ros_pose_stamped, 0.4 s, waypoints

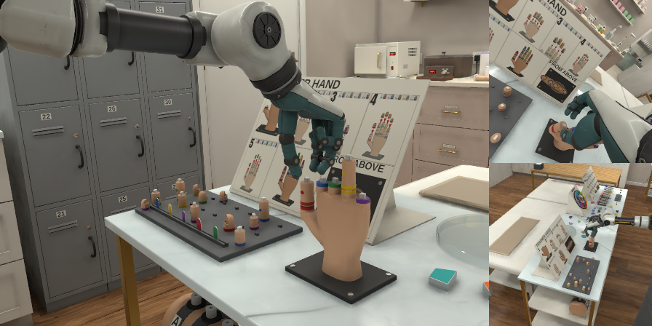R 419 -644 155, 1 0 -100, 95 -32 1, 26, tips 15 26 124, 24 67 126, 7 67 125, -10 40 66, -22 40 59. Base. Camera -164 -984 331, 76 60 -24, 61 -79 -5
pose: {position: {x: 0.4187, y: -0.6438, z: 0.1552}, orientation: {x: 0.814, y: 0.581, z: 0.001, w: 0.003}}
gripper: {position: 0.0261}
thumb: {thumb_x: 0.0152, thumb_y: 0.0263, thumb_z: 0.1244}
index: {index_x: 0.0241, index_y: 0.0673, index_z: 0.1258}
middle: {middle_x: 0.0065, middle_y: 0.0674, middle_z: 0.1254}
ring: {ring_x: -0.0099, ring_y: 0.0400, ring_z: 0.0662}
little: {little_x: -0.0219, little_y: 0.0396, little_z: 0.0587}
base: {forward: 0.0000, left: 0.0000, turn_left: 0.000}

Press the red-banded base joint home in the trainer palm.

pose: {position: {x: 0.4365, y: -0.6499, z: 0.1584}, orientation: {x: 0.814, y: 0.581, z: 0.001, w: 0.002}}
gripper: {position: 0.0265}
thumb: {thumb_x: 0.0151, thumb_y: 0.0270, thumb_z: 0.1243}
index: {index_x: 0.0241, index_y: 0.0674, index_z: 0.1258}
middle: {middle_x: 0.0066, middle_y: 0.0688, middle_z: 0.1255}
ring: {ring_x: -0.0100, ring_y: 0.0402, ring_z: 0.0659}
little: {little_x: -0.0217, little_y: 0.0396, little_z: 0.0587}
base: {forward: 0.0000, left: -0.0001, turn_left: 0.001}
